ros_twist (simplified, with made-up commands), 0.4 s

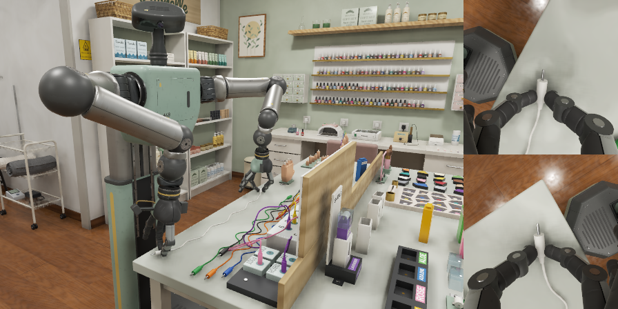R 335 -303 868, -6 -14 -99, -89 45 0, 7, tips 0 -13 144, 23 86 140, 0 11 146, -23 86 141. L 336 297 868, -7 13 -99, 90 44 0, 7, tips 0 13 145, 23 -87 141, 0 -11 146, -23 -87 141. Base. Camera 915 -890 1323, -51 83 -23, 85 53 1

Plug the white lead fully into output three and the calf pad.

right_twist: {linear: {x: -0.048, y: -0.010, z: -0.001}, angular: {x: -0.38, y: 0.19, z: -0.15}}
right_gripper: {position: 0.000}
right_thumb: {thumb_x: 0.000, thumb_y: 0.000, thumb_z: 0.000}
right_index: {index_x: 0.000, index_y: 0.000, index_z: 0.000}
right_middle: {middle_x: 0.000, middle_y: 0.000, middle_z: 0.000}
right_ring: {ring_x: 0.000, ring_y: 0.000, ring_z: 0.000}
left_twist: {linear: {x: -0.048, y: 0.011, z: -0.001}, angular: {x: 0.38, y: 0.18, z: 0.13}}
left_gripper: {position: 0.000}
left_thumb: {thumb_x: 0.000, thumb_y: 0.000, thumb_z: 0.000}
left_index: {index_x: 0.000, index_y: 0.000, index_z: 0.000}
left_middle: {middle_x: 0.000, middle_y: 0.000, middle_z: 0.000}
left_ring: {ring_x: 0.000, ring_y: 0.000, ring_z: 0.000}
cmd_vel: {linear: {x: 0.000, y: 0.000}, angular: {z: 0.000}}
